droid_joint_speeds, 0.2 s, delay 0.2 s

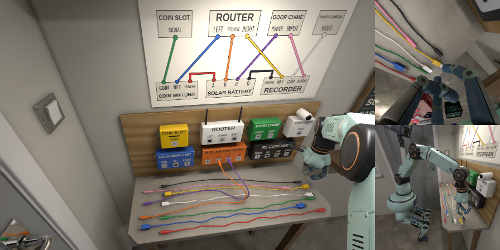R joints 36 38 72 2 55 44, 482 -378 843, 2 -12 -99, 18 -98 12, 29, tips 0 29 102, 17 10 146, -16 9 146. Torso joints 159. Base. Head -8 34. Camera 69 198 1428, 82 -11 -56, -13 -99 0

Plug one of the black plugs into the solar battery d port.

[0.06, -0.01, 0.03, 0.02, -0.02, -0.07, 0.80, 0.000, 0.000, 0.000, 0.000, 0.000, 0.000, 0.000, 0.000, 0.000, 0.000, 0.000, 0.000, 0.00, 0.00, 0.00]
